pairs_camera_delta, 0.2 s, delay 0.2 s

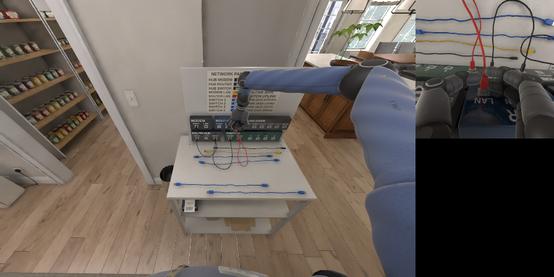R 202 -59 979, -2 70 71, -100 -2 -1, 7, tips 0 -17 158, 15 9 160, -15 16 160. Base. Head 0 42. Camera 811, 0 -74 -67

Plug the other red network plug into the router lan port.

position x=+0 y=-1 z=+2 rotation rx=+0.0 ry=+0.1 rz=+0.0 grip=-7 thumb thumb_x=+0 thumb_y=+12 thumb_z=-7 index index_x=+0 index_y=-10 index_z=-6 middle middle_x=+0 middle_y=-10 middle_z=-5 | base forward=+0 left=+0 turn_left=+0.0 | head pan=+0.1 tilt=-0.1
